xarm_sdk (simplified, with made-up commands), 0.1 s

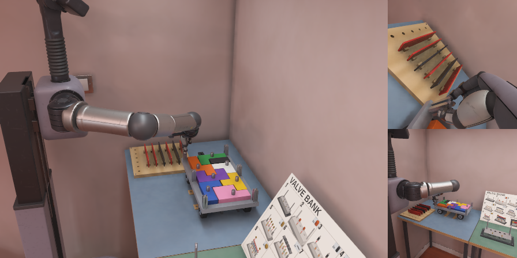R 504 -11 114, 1 0 -100, 2 100 0, 4, tips 13 27 104, 14 51 105, 5 37 55, -8 35 49. Base. Camera 232 -1395 873, 20 88 -42, 98 -22 1
arm.set_servo_cartesian([503.8, -10.9, 114.5, -179.8, 0.3, 178.9])
arm.set_gripper_position(42)
arm.move_thumb(12.9, 27.4, 104.4)
arm.move_index(13.5, 51.1, 105.2)
arm.move_middle(5.5, 36.7, 55.2)
arm.move_ring(-8.3, 35.1, 48.8)
base.move(0.0, 0.0, 0.0)

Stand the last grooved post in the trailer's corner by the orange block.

arm.set_servo_cartesian([503.5, -10.3, 110.0, -179.9, 0.3, 178.9])
arm.set_gripper_position(0)
arm.move_thumb(13.6, 32.6, 103.1)
arm.move_index(14.2, 46.3, 103.8)
arm.move_middle(5.5, 36.8, 55.4)
arm.move_ring(-8.3, 35.6, 48.4)
base.move(-0.1, 0.0, 0.0)
